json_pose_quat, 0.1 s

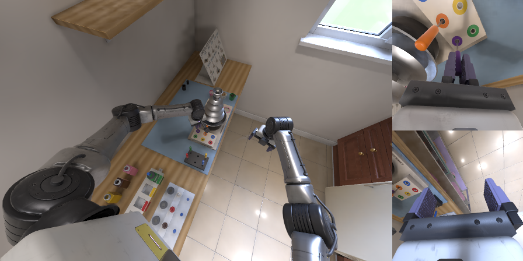R 628 -45 1031, 0 0 -100, 0 -100 0, 94. L 539 305 942, 3 -2 -100, -87 49 -4, 12. Base. Camera 209 41 1663, 36 30 -88, 64 -77 0
{"right": {"position": [0.628, -0.045, 1.031], "rotation": [0.000, 1.000, 0.000, 0.000], "gripper": 0.094}, "left": {"position": [0.539, 0.305, 0.942], "rotation": [0.009, -0.503, 0.864, -0.015], "gripper": 0.012}, "base": [0.000, 0.000, 0.000]}

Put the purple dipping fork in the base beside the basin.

{"right": {"position": [0.628, -0.045, 1.030]}, "left": {"position": [0.538, 0.305, 0.941], "rotation": [0.009, -0.504, 0.864, -0.015], "gripper": 0.030}}
